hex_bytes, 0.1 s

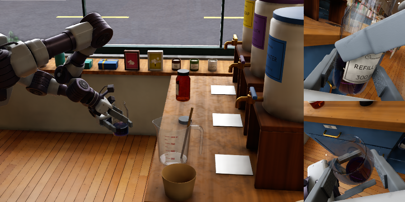R -133 683 1417, 71 64 29, 37 0 -93, 67. L -134 721 1396, 56 0 -83, -83 0 -56, 67. Camera 719, -1 40 92, 100 2 0

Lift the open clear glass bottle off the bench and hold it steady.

80080080080080080071780080080080080080071E
